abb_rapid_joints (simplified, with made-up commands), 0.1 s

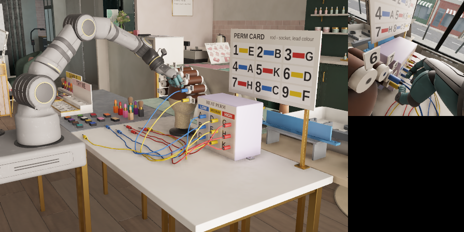R joints -18 38 1 74 130 -64 -43, 626 53 223, 47 2 -88, 4 -100 0, 11, tips 14 23 90, 14 57 92, 5 36 62. Torso joints 578. Base. Camera -203 -1170 486, 53 81 -25, 83 -55 0
MoveAbsJ [-18.0,37.5,0.8,74.2,129.8,-64.1,-42.6], v10, fine, tool0;
g_MoveTo 11.0;
Set_thumb [14.3,22.8,90.4];
Set_index [14.3,56.6,91.5];
Set_middle [5.0,36.2,61.8];
Set_torso [578.5];
Set_base [0.0,0.0,0.0];

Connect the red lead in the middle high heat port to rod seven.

MoveAbsJ [-20.8,29.7,0.1,87.6,126.4,-54.6,-42.8], v600, fine, tool0;
g_MoveTo 11.1;
Set_thumb [14.2,22.4,90.2];
Set_middle [4.9,36.4,61.9];
Set_base [0.2,0.0,0.0];
